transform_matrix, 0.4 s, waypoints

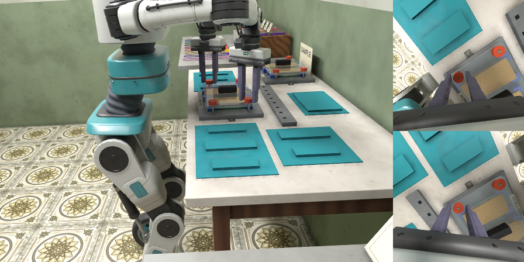R 408 -105 65, -1 1 -100, -78 63 1, 38. L 285 146 64, 0 0 -100, 90 -43 0, 39. Base. Camera 247 -1225 437, -2 92 -40, 100 0 -5
right matrix: -0.627 -0.779 -0.009 0.408 -0.779 0.627 0.006 -0.105 0.001 0.011 -1.000 0.065; gripper: 0.038
left matrix: 0.428 0.904 0.004 0.285 0.904 -0.428 0.001 0.146 0.002 0.003 -1.000 0.064; gripper: 0.039
base: 0.000 0.000 0.000

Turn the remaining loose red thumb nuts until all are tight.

right gripper: 0.024
left matrix: 0.438 0.899 0.003 0.284 0.899 -0.438 0.000 0.145 0.002 0.003 -1.000 0.064; gripper: 0.025
